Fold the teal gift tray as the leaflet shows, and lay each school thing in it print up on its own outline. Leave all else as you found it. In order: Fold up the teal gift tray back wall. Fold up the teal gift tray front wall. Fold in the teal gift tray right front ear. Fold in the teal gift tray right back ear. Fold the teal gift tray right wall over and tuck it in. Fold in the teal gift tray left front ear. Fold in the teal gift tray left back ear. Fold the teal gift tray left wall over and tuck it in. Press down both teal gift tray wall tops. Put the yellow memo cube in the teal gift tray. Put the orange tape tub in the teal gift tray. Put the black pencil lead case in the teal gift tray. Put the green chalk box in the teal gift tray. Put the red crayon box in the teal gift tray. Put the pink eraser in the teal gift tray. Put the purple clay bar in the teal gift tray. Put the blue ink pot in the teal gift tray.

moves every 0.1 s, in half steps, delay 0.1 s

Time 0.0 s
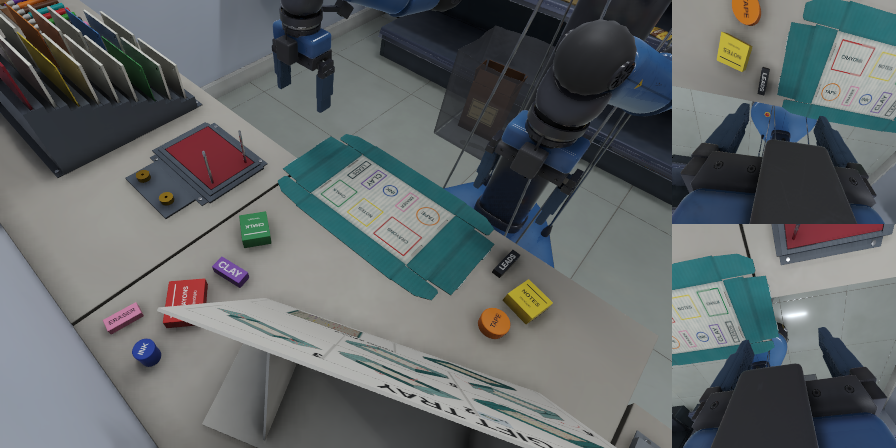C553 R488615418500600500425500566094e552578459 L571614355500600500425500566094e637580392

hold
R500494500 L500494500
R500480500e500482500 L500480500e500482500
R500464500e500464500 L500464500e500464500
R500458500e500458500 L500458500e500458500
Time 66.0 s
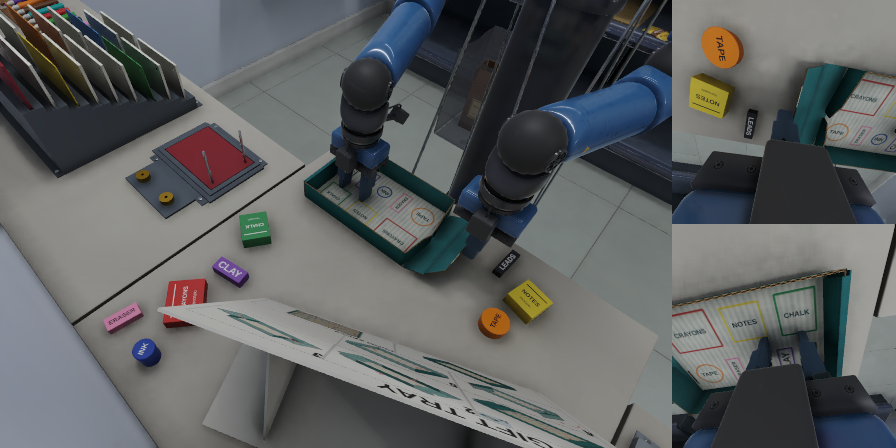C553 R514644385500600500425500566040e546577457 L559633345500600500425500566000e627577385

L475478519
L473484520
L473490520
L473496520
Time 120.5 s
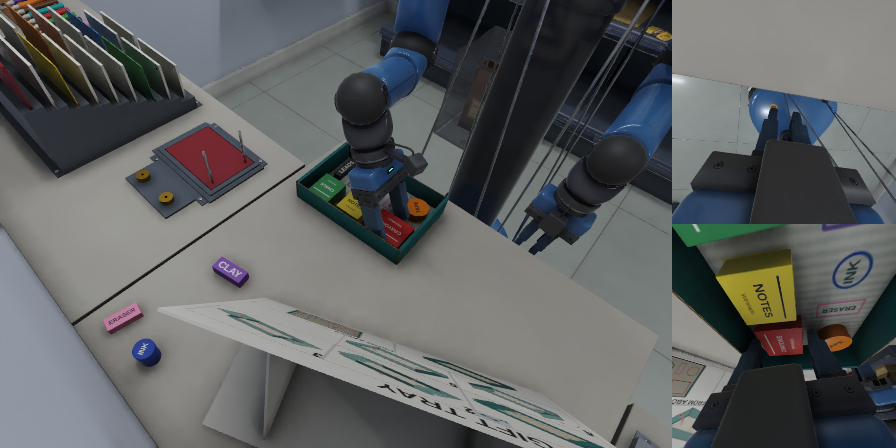C553 R529641360529589466563509578065e543608450 L596657362479598496426487566019e663593423

hold
hold
hold
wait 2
R505492497488500510500
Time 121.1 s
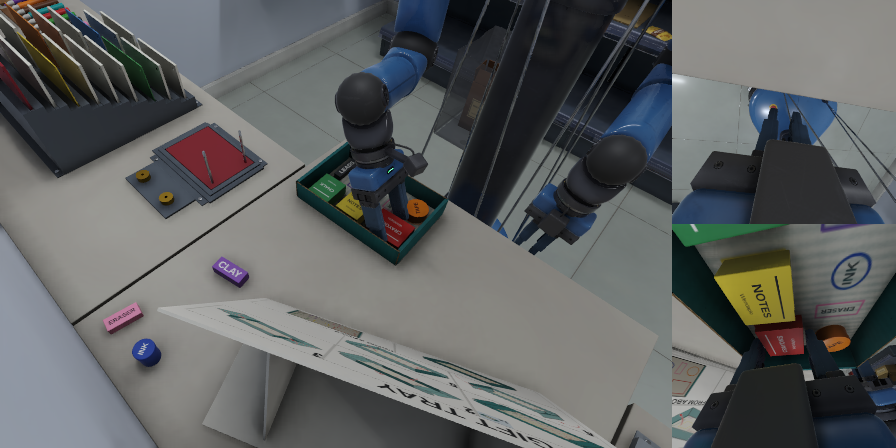C553 R529640360529590466563509578059e543608450 L596657362479598496426487566019e663593423

R511484493479500517500
R513486494484500512500
R509492493493500505500
R503498494
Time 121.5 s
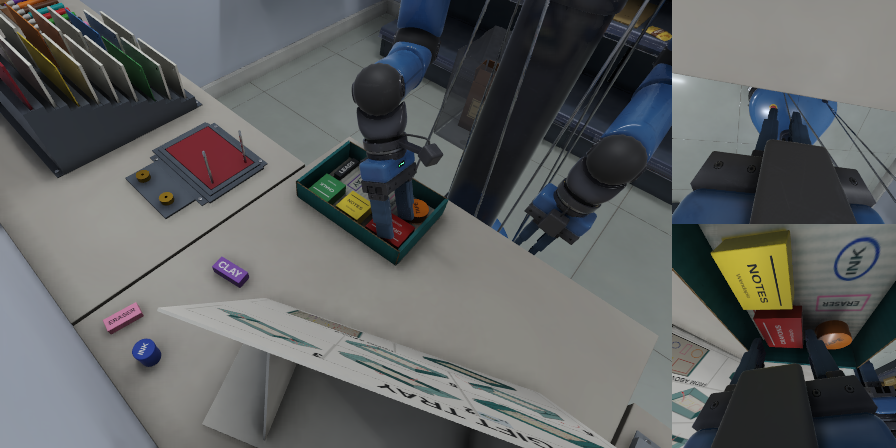C553 R531638358521588457561523576059e545608456 L596657362479598496426487566019e663593423

hold
hold
R500500500500500500483
hold
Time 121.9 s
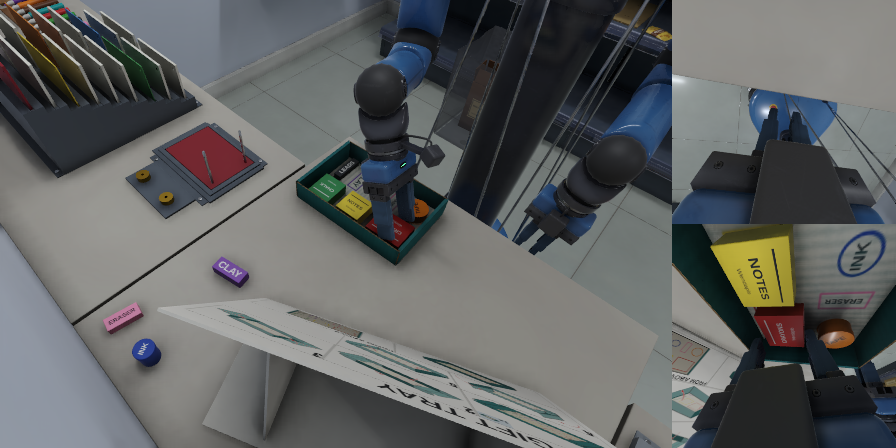C553 R531638358521588457561523576059e545608455 L596657362479598496426487566019e663593423

hold
hold
hold
hold
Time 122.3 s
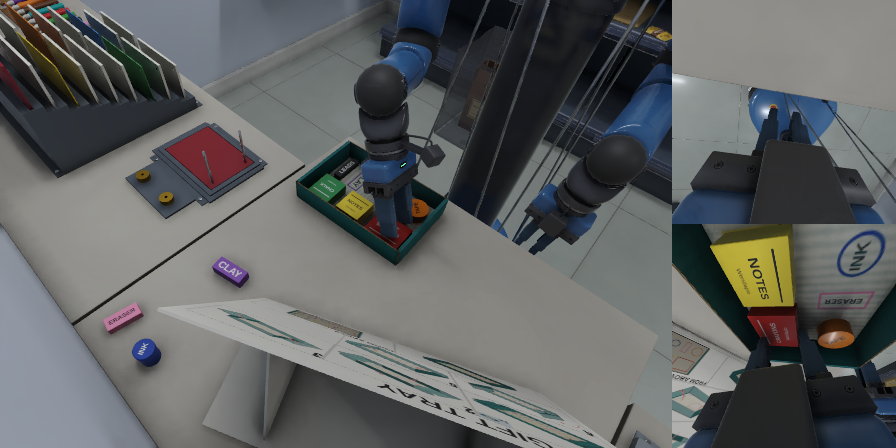C553 R531638358521588457561523576042e545608455 L596657362479598496426487566019e663593423

hold
hold
R502488502
R503476505
R502474502
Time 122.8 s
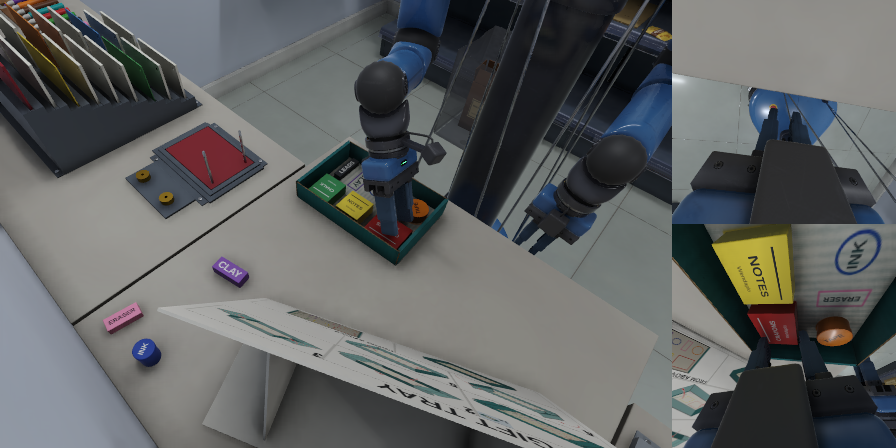C553 R531636358521588457561523576042e545608455 L596657362479598496426487566019e663593423

R496476499502498502504
R473474490503488510500
R448474480505480521500
R425478471505476525500
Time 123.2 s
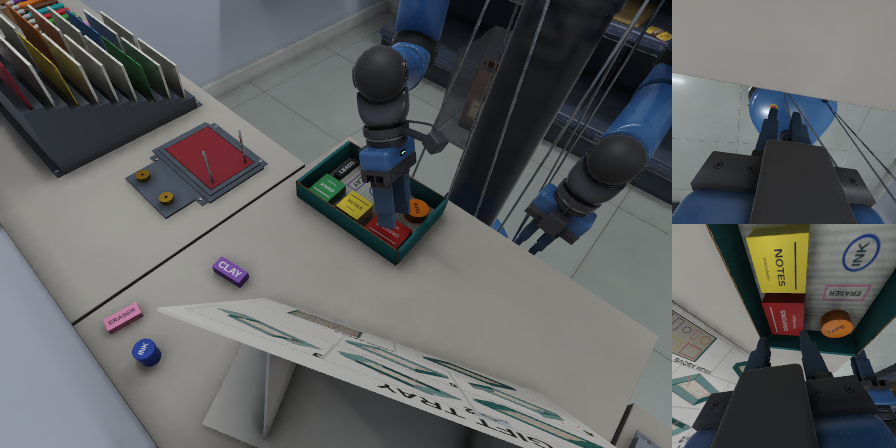C553 R526630356517590460552526581046e542608448 L596657362479598496426487566019e663593423

R412484465505474525500
R406492462506474527500
R406496462506476527500
R406498464506476527500
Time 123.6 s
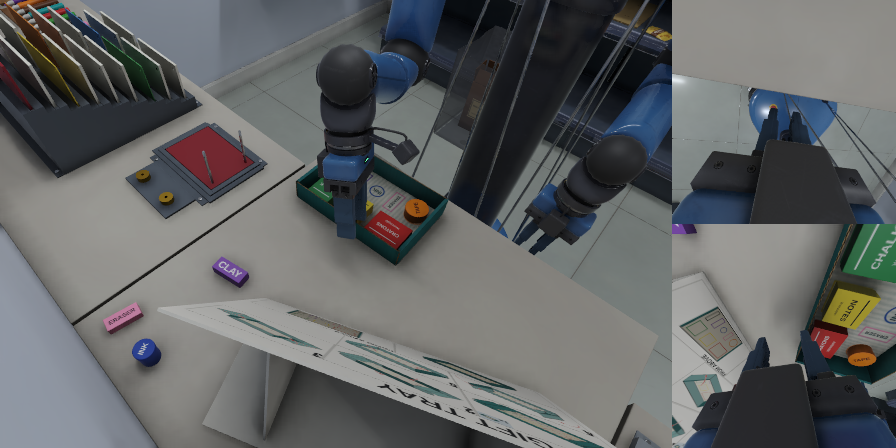C553 R508628349508594466532530590046e536606436 L596657362479598496426487566019e663593423

R406500464504476527500
R404500462504474527500
R404500462504474527500
R407498460504476527500
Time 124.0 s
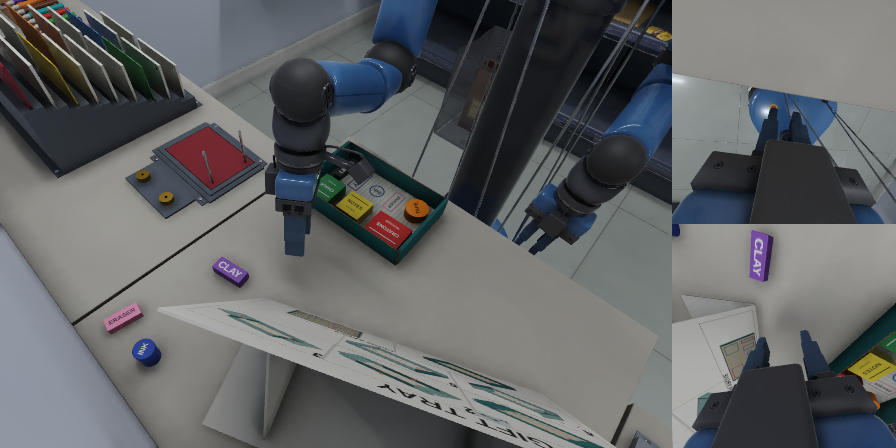C553 R484628340493595470505530595046e526601422 L596657362479598496426487566019e663593423

R405498460504476527500
R404498462504476527500
R404498462504476527500
R407498460504474527500
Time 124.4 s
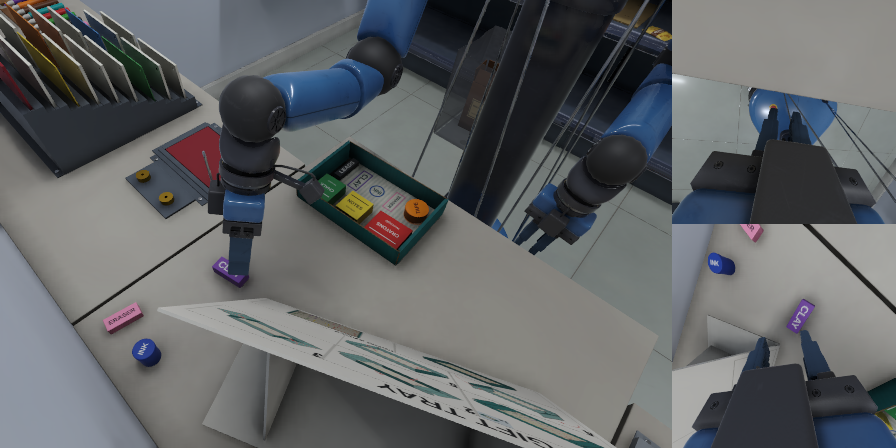C553 R463627331480594471481525595046e517594412 L596657362479598496426487566019e663593423

R407498460504474527500
R405498460504476527500
R405498458504476527500
R407498458504474527500
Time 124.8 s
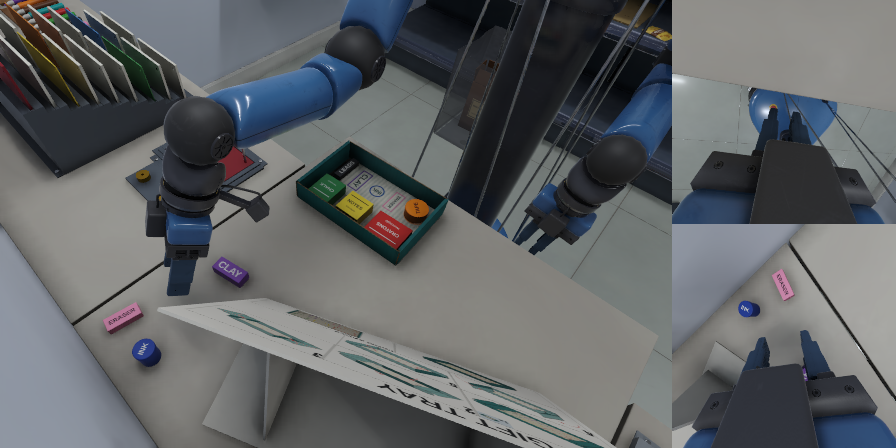C553 R441627322468590470459515590046e507585403 L596657362479598496426487566019e663593423

R411498461504474527500
R426498467504476527500
R447496476502478527500
R474498486502486516500
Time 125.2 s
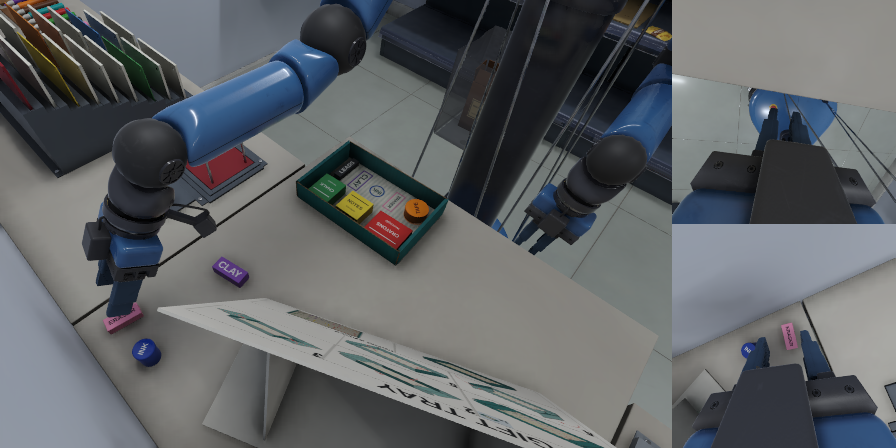C553 R424627315456584466441501580046e500575397 L596657362479598496426487566019e663593423

hold
hold
R502500500498500500500
hold
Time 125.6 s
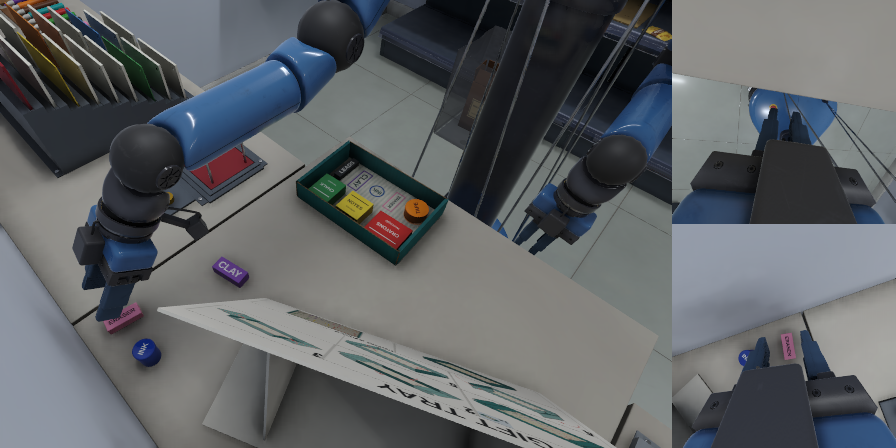C553 R424627315455583466439500579046e500575397 L596657362479598496426487566019e663593423

hold
R502530502
R502560502
R502564502
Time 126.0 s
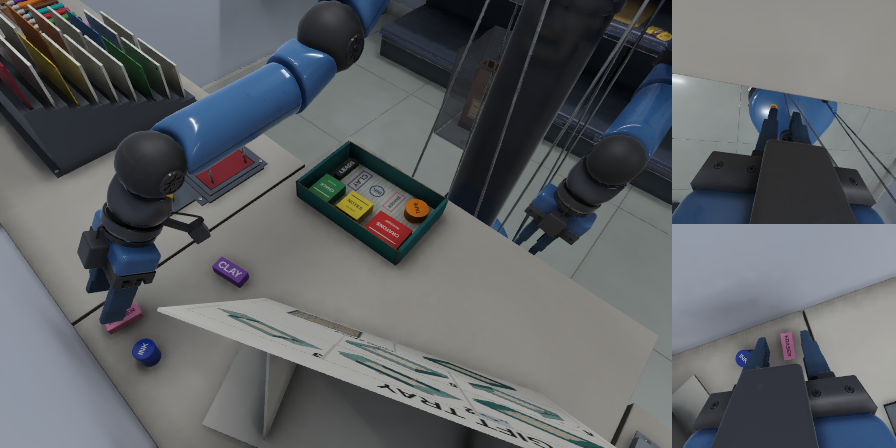C553 R424633315455583465439500579046e500574397 L596657362479598496426487566019e663593423

R500550500
R500534500
R500516500
R502506500
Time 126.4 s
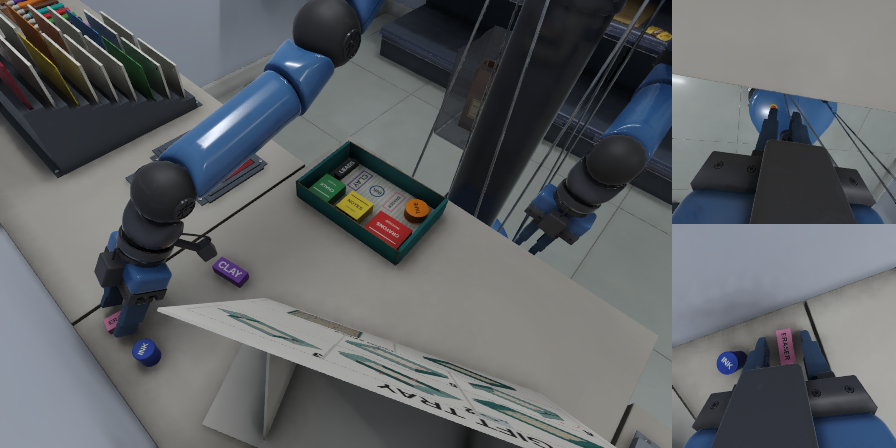C553 R424642315455582465439500579046e498572395 L596657362479598496426487566019e663593423

hold
R500500500
R500500500500498500472
hold
hold
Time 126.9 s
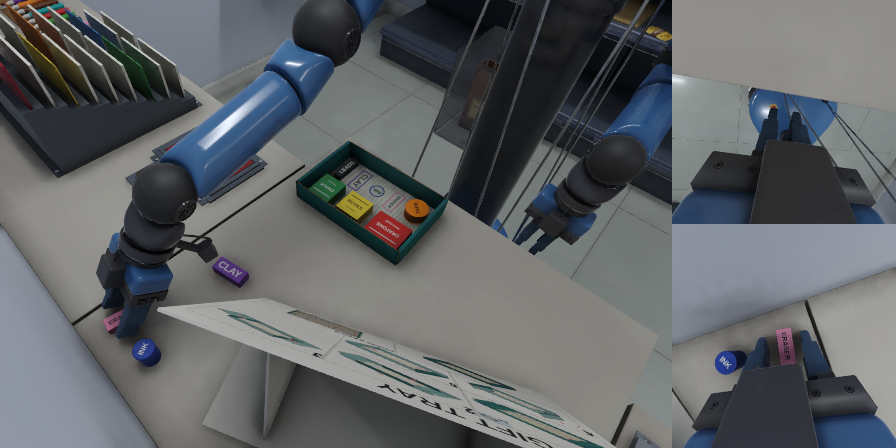C553 R424642315456582465438500579046e498572395 L596657362479598496426487566019e663593423

hold
hold
hold
hold
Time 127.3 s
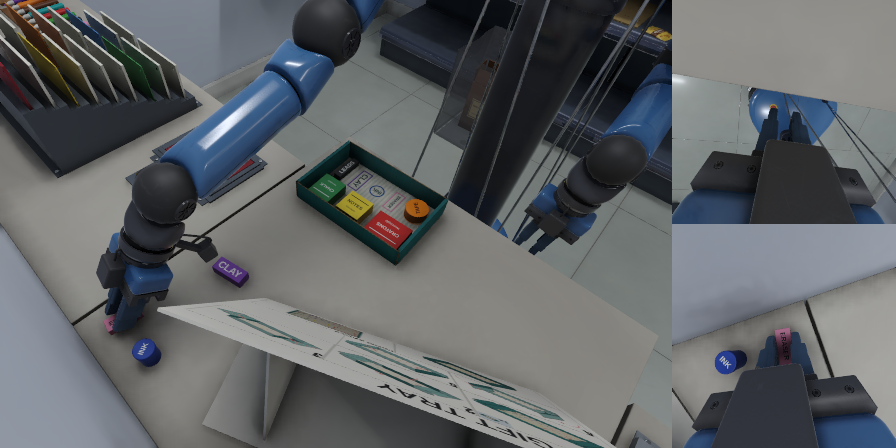C553 R424642315456582465438500579021e498572395 L596657362479598496426487566019e663593423

hold
R500486500500500500496
R500472500
R500460502
R504454503
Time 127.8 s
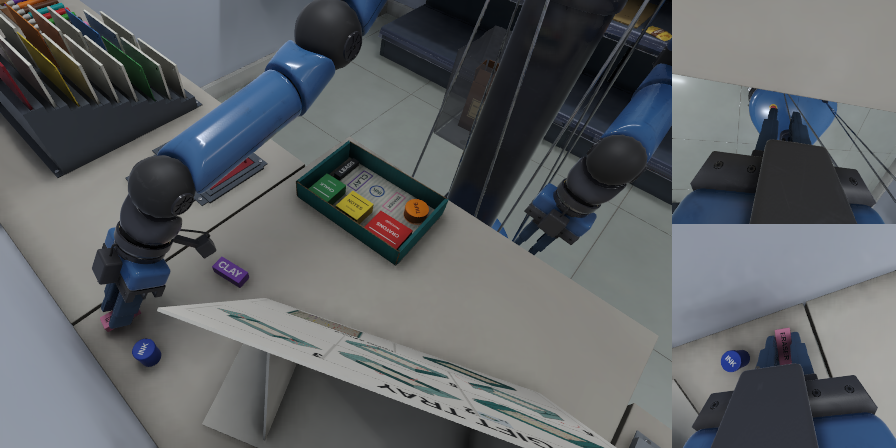C553 R424638315456582465438500579021e499573396 L596657362479598496426487566019e663593423

R523454511
R545460525500498500500
R565466538500496500500
R578474546500494500500
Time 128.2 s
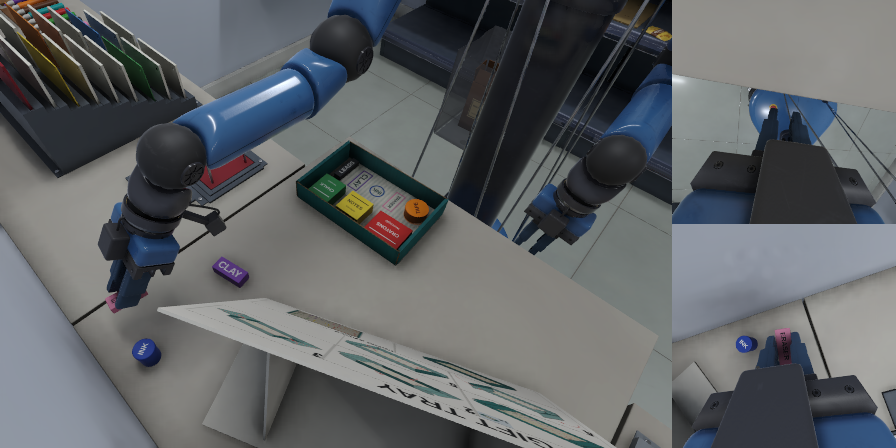C553 R433627320456582464437500578021e507585404 L596657362479598496426487566019e663593423

R586486551
R588496551500496500500
R588502551502494500500
R586504551
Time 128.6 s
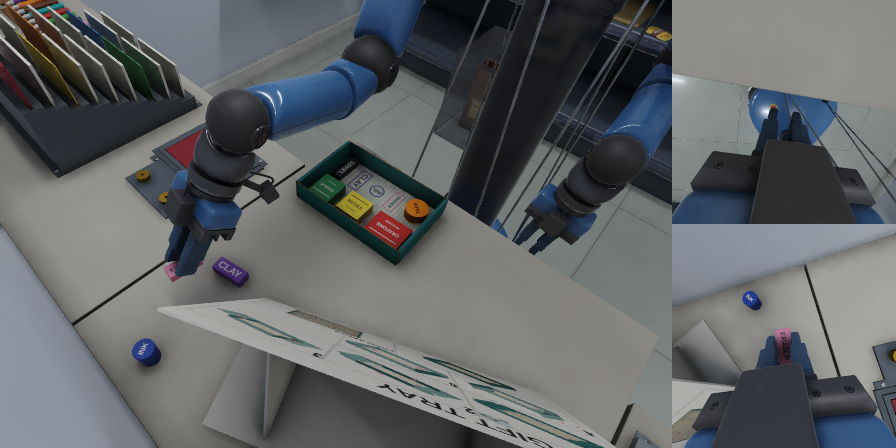C553 R452625331457582462434500575021e520598417 L596657362479598496426487566019e663593423

R588502551500496500500
R588502551500496500500
R588502551500496500500
R588502549500496498500
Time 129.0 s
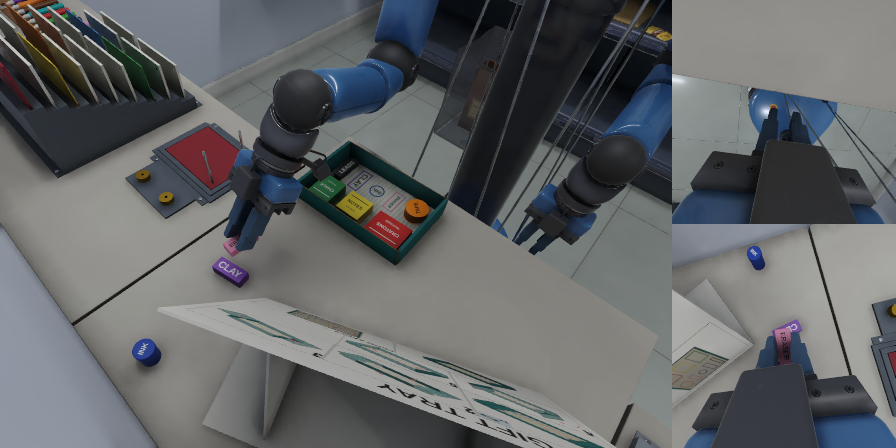C553 R471626343458582461432500573021e532605431 L596657362479598496426487566019e663593423

R588502549500494498500
R588502551500494500500
R588502551500496500500
R588502551500496500500
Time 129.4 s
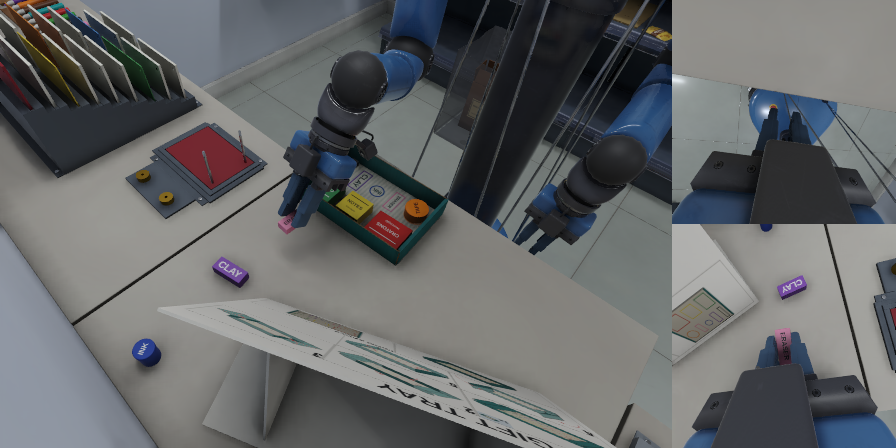C553 R491626354460582460429500571021e541608447 L596657362479598496426487566019e663593423

R588502551500496500500
R588502551502496498500
R588502549502494498500
R588502549500494500500
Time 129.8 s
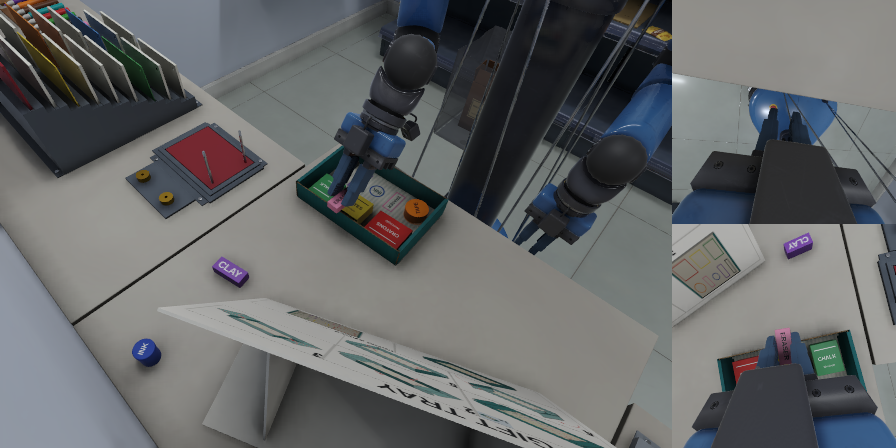C553 R510626365461583459427500568021e545607463 L596657362479598496426487566019e663593423

R588502551500496500500
R586502549500496500500
R569502538500494498500
R549502527
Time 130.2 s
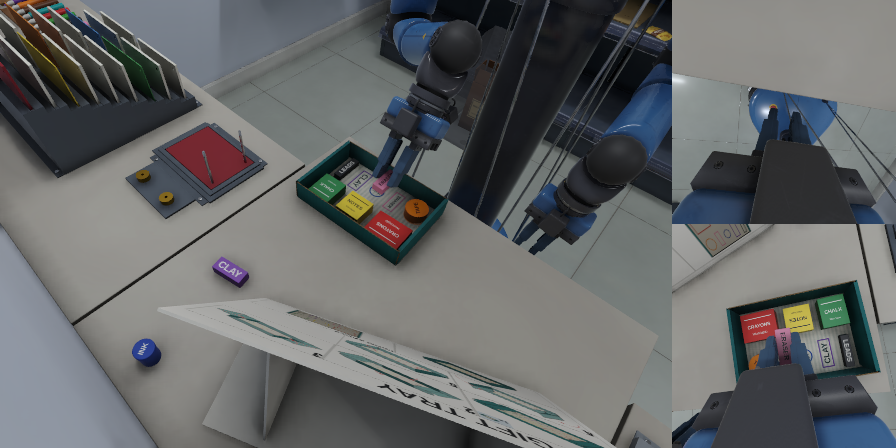C553 R528626376463582457424500565021e541605475 L596657362479598496426487566019e663593423

R526502514500498500500
hold
hold
R500500500
R500504500
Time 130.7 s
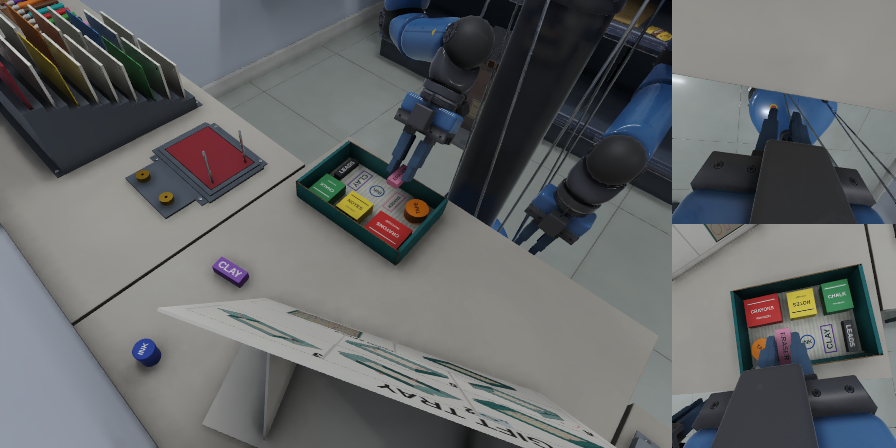C553 R531626378463582457424500565021e539605477 L596657362479598496426487566019e663593423

R500532500
R500558498500498498500
R500562500
R500552500
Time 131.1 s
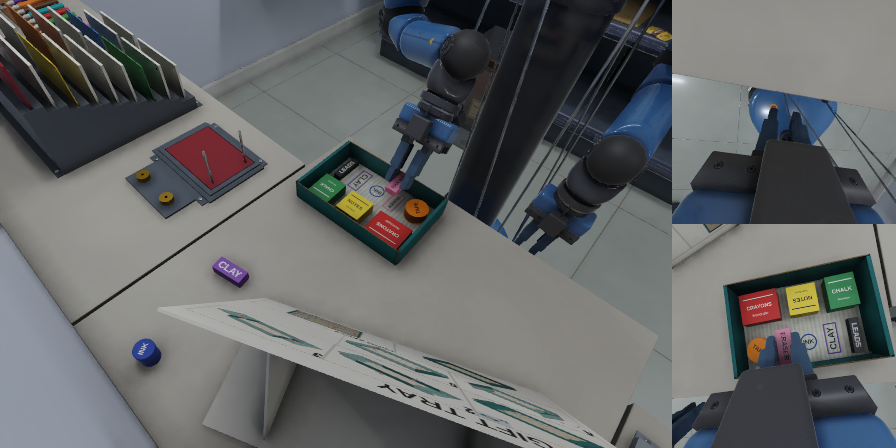C553 R531634377464583457423500564021e539604480 L596657362479598496426487566019e663593423

R500536500
R500520500500500500510
R500510500500500500506
hold
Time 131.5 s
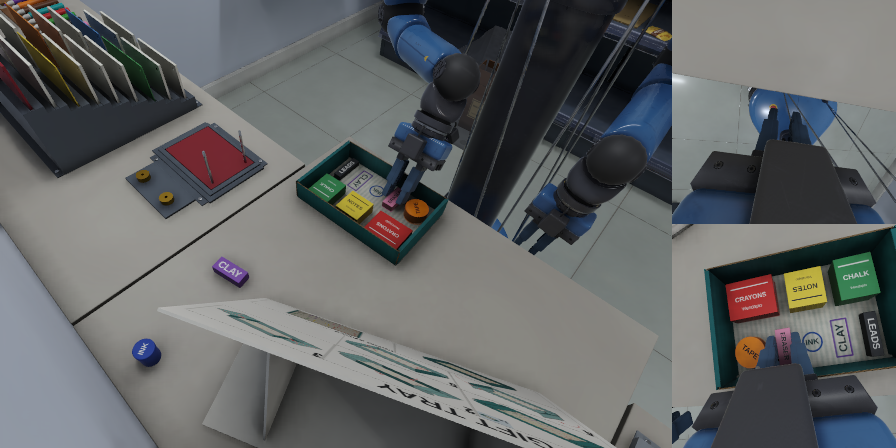C553 R531641377464583457423500564021e538603481 L596657362479598496426487566019e663593423

hold
hold
hold
hold
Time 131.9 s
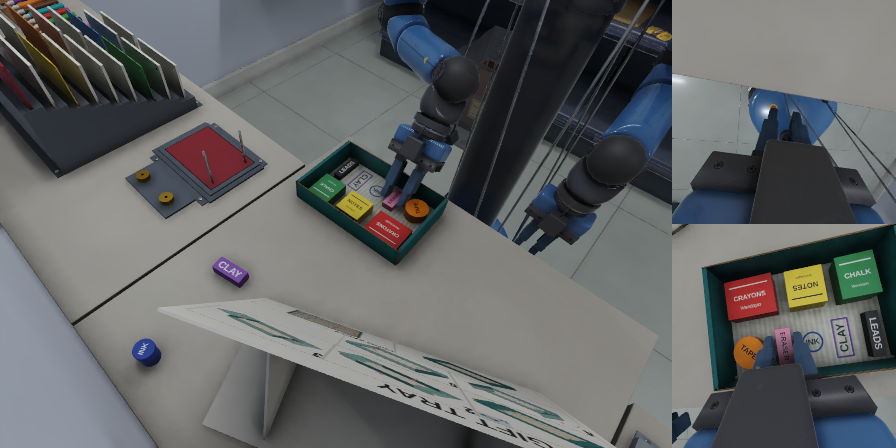C553 R531642377464583457423500564027e538603481 L596657362479598496426487566019e663593423

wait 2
R500486500
R500470500
R500458500
R498452500500504500521
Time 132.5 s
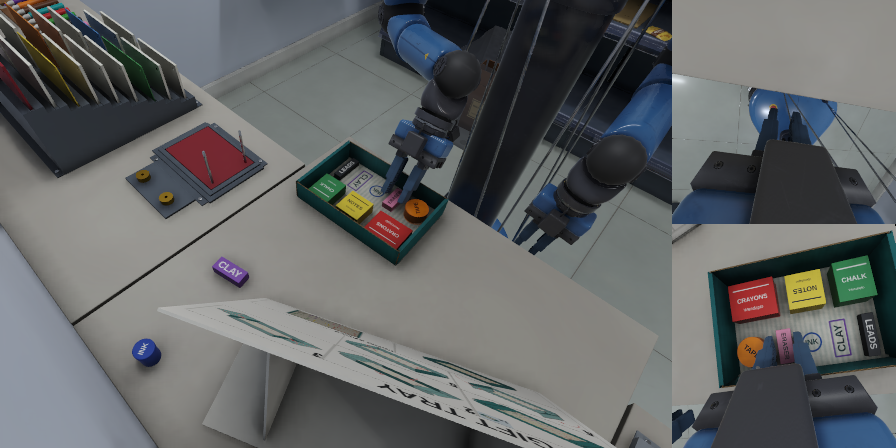C553 R531637377464583457423500564027e539604480 L596657362479598496426487566019e663593423

R481458491500516498500
R462466480501530494500
R446472470501536492500
R437478463503536492500
